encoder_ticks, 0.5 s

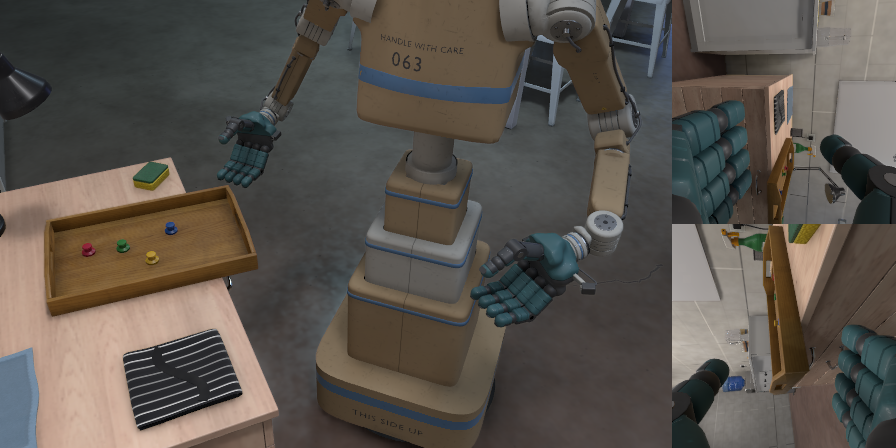R joints -50 32 51 13 78 -154, 0 -575 64, 98 -10 -16, -16 1 -99, 119, tips 0 -75 180, 43 71 183, 14 71 183, -14 71 183, -43 71 183. L joints -29 26 107 114 -44 81, 360 225 150, 71 -68 -19, 14 -13 98, 79, tips 0 54 180, 43 -51 183, 14 -51 183, -14 -51 183, -43 -51 183. Torso joints 470. Camera 1359 293 1035, -74 -30 -61, -37 93 0
1484,2410,2629,2193,2937,299,119,0,-75,180,43,71,183,14,71,183,-14,71,183,-43,71,183,1715,2339,3264,3348,1543,2965,79,0,54,180,43,-51,183,14,-51,183,-14,-51,183,-43,-51,183,470

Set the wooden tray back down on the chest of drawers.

done
